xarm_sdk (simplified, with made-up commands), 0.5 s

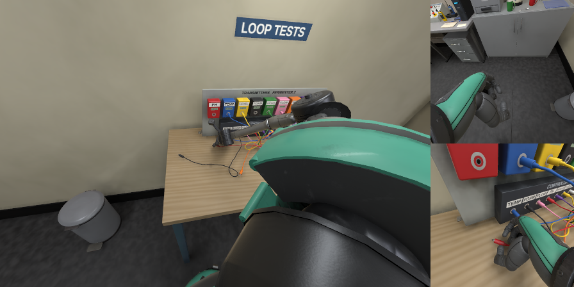R 460 -602 25, 52 3 -85, 5 -100 -1, 12, tips 17 28 106, 17 66 108, 7 44 74, -10 40 66, -21 39 59. L 423 416 176, 37 -26 -89, -25 -95 17, 10, tips 18 -29 106, 18 -65 108, 6 -44 74, -10 -41 66, -22 -39 60. Base. Head -52 37. Camera 87 -68 560, 45 -63 -64, -78 -62 6
right.set_servo_cartesian([459.7, -602.1, 25.2, -179.6, -31.5, 2.9])
right.set_gripper_position(106)
right.move_thumb(17.2, 27.7, 106.5)
right.move_index(17.4, 65.8, 108.2)
right.move_middle(6.6, 43.5, 73.9)
right.move_ring(-9.9, 40.1, 65.9)
right.move_little(-21.2, 39.0, 59.3)
left.set_servo_cartesian([422.8, 415.9, 176.0, 168.9, -24.7, -10.1])
left.set_gripper_position(87)
left.move_thumb(17.7, -29.4, 106.0)
left.move_index(17.7, -64.7, 107.8)
left.move_middle(6.4, -43.6, 74.2)
left.move_ring(-9.8, -40.6, 66.0)
left.move_little(-21.6, -38.8, 59.8)
base.move(0.0, 0.0, 0.0)
head.move(-51.7, 36.9)

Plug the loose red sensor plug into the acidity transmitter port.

right.set_servo_cartesian([465.8, -609.5, 4.5, -179.9, -31.1, 1.3])
right.set_gripper_position(89)
right.move_thumb(17.2, 28.9, 106.3)
right.move_index(17.4, 64.4, 108.0)
right.move_middle(5.6, 43.5, 73.9)
right.move_ring(-9.9, 40.1, 66.7)
right.move_little(-21.2, 39.0, 60.3)
left.set_servo_cartesian([422.9, 415.9, 175.9, 168.9, -24.7, -10.1])
left.set_gripper_position(89)
left.move_thumb(17.7, -29.9, 106.8)
left.move_index(17.7, -65.1, 107.9)
left.move_middle(6.4, -43.1, 74.4)
left.move_ring(-9.8, -40.7, 65.4)
left.move_little(-21.4, -38.7, 59.8)
head.move(-51.5, 36.9)
